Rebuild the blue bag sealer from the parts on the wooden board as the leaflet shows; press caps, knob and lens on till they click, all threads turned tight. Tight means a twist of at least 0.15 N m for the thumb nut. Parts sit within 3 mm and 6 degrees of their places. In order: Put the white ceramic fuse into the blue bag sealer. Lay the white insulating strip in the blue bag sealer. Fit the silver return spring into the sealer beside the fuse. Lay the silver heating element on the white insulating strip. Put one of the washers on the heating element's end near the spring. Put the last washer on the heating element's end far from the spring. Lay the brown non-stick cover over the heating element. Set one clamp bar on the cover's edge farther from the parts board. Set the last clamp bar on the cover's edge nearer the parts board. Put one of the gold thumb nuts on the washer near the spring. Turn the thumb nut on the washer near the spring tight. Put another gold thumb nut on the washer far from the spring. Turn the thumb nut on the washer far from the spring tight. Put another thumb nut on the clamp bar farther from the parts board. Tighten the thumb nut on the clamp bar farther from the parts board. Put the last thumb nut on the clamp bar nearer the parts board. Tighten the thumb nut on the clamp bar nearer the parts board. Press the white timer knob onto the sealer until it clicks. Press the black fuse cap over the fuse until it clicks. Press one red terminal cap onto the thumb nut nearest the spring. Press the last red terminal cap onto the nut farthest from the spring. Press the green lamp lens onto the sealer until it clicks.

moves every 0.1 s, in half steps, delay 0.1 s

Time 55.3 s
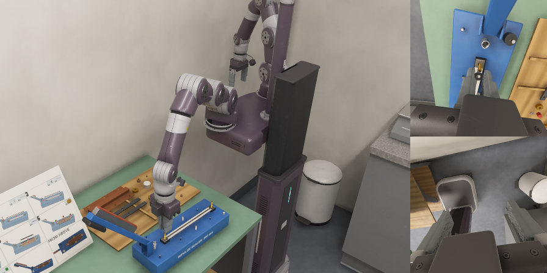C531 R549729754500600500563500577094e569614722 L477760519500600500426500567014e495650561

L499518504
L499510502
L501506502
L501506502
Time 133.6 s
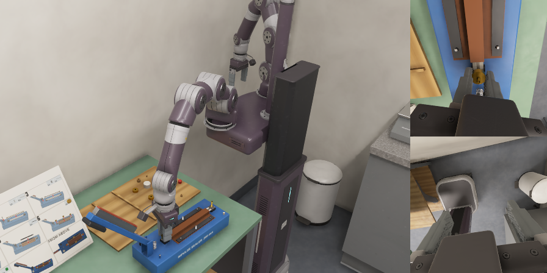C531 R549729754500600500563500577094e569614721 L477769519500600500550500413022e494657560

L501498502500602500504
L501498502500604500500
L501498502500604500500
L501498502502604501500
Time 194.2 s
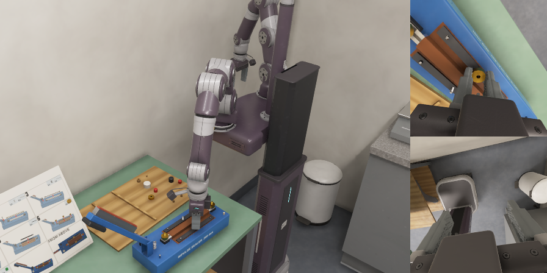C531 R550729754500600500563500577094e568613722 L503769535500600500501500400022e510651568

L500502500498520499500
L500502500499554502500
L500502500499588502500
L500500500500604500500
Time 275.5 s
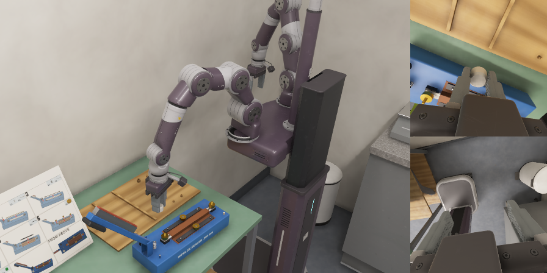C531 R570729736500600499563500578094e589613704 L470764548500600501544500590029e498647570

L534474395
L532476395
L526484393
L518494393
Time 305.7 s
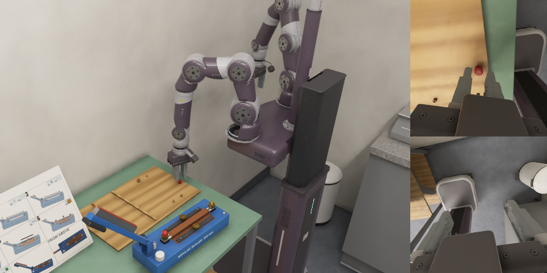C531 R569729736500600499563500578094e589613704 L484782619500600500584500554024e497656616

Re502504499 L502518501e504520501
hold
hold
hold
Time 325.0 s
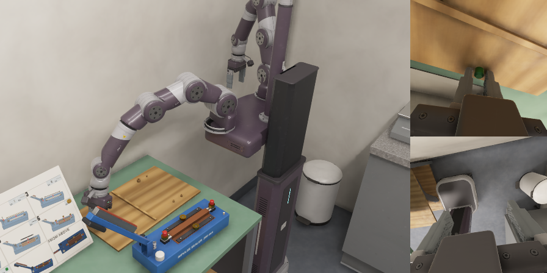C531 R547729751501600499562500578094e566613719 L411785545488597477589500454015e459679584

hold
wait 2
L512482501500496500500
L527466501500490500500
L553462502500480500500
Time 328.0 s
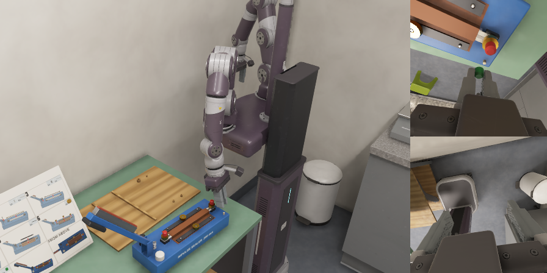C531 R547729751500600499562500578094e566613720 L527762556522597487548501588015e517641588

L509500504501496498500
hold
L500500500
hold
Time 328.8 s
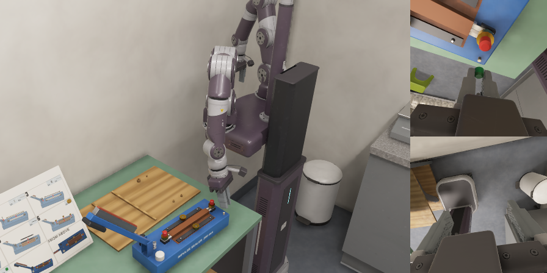C531 R547729751500600499562500578094e566613720 L529764556523597488546500589015e518642588

L501522498
L500516500
L500512500
L500510500
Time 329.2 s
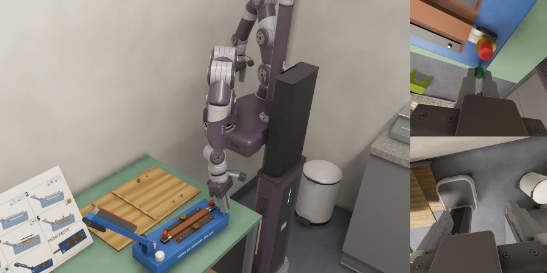C531 R547729751500600499562500578094e566613720 L530769556523597488546500589015e518647586

L500508500
L500508500
L499508502
hold
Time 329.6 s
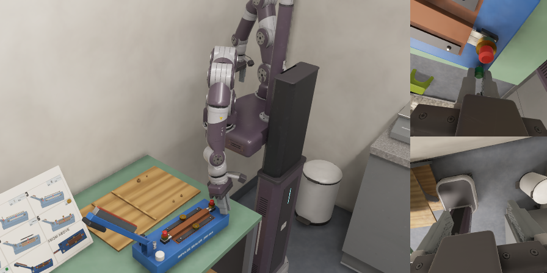C531 R547729751500600499562500578094e566613720 L530770556523597488546500589015e518649586

hold
hold
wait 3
L498500499
hold
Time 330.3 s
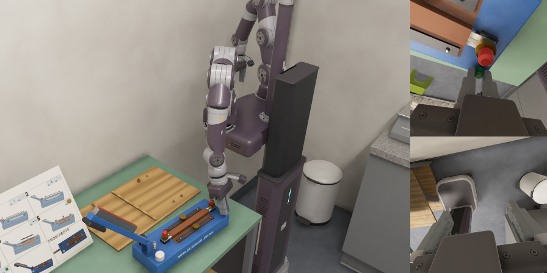C531 R547729751500600499562500578094e566613720 L530771556523597488546500589015e518650586

hold
hold
L499504502
L500510500e500510492
L500514500e499512489
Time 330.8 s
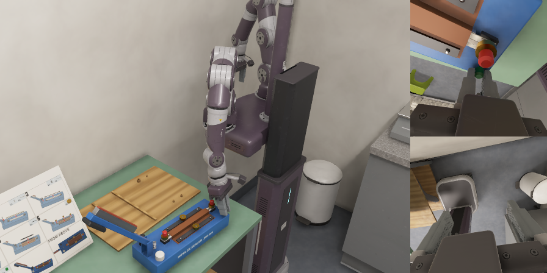C531 R547729751500600499562500578094e566613720 L529772556523597488546500589015e518650586

L502516501e501514490
L502518501e502516494
Le502516494
hold
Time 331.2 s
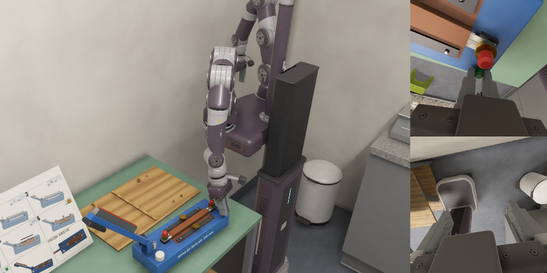C531 R547729752500600499562500578094e566613720 L530772556523597487546501589015e518651585

hold
L500506500
L499496502
L499494502
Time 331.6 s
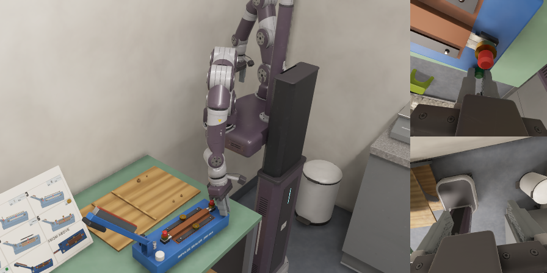C531 R547729751500600499562500578094e566613720 L530772556523597488546500589015e518650585

hold
hold
L499494502500500500510
L499494502500500500507
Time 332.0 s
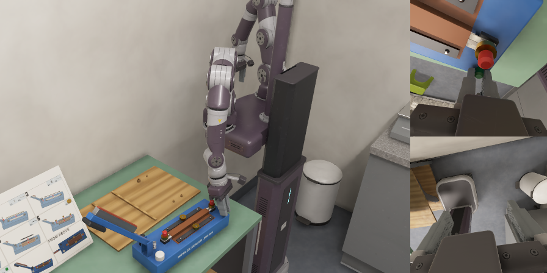C531 R547729751500600500562500578094e566613719 L530772556523597488546500589017e518650585

hold
hold
L499496502
L500480500
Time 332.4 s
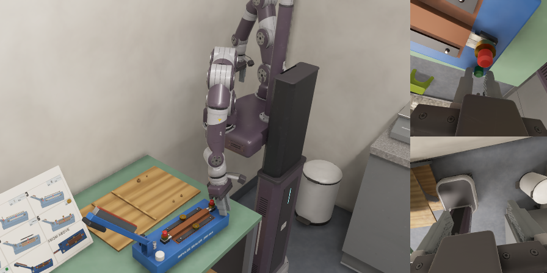C531 R547729751500600499562500578094e566613719 L529771557523597488546500589022e518650585

L501460498
L501436496
L502416492500500500538
L501408488
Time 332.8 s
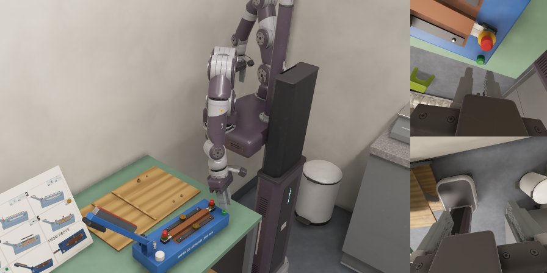C531 R547729751500600500562500578094e566613719 L529761556523597487546501589024e518642586

L502406486
L504410486
L503418488
L500436492
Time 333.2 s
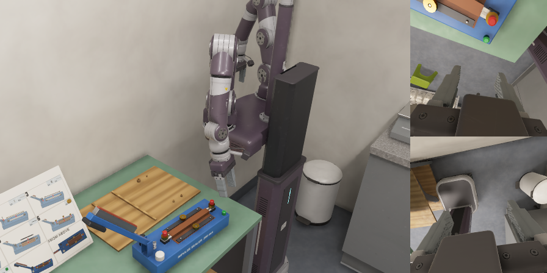C531 R547729751500600500562500578094e566613719 L530742553523596487546501589060e519625590

L499456496502500501500
L501476498
hold
hold
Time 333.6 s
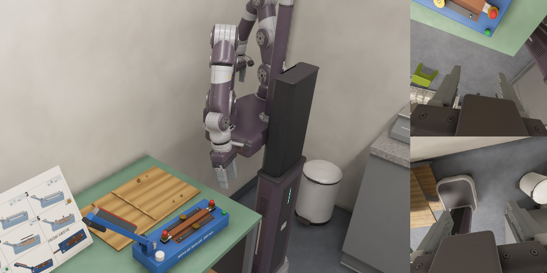C531 R547729751500600499562500578094e566613719 L530734552522597487547501589060e520619595

hold
L500500500
hold
hold
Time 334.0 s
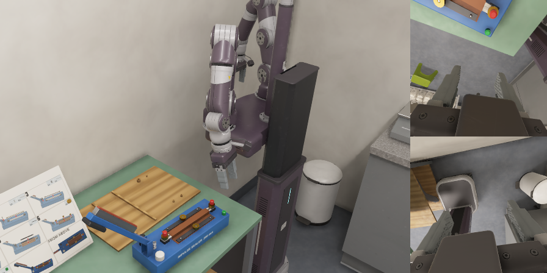C531 R547729751500600500562500578094e566613719 L530734552523597488546500589060e520619595

hold
hold
hold
hold
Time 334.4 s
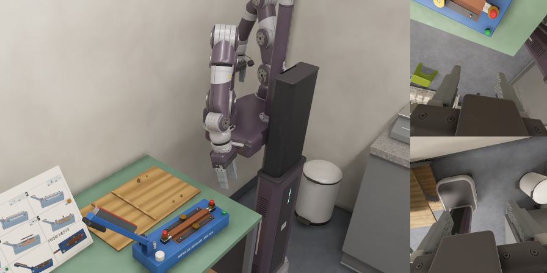C531 R547729751500600499562500578094e566613719 L530734552523597488546500589060e520619595

done
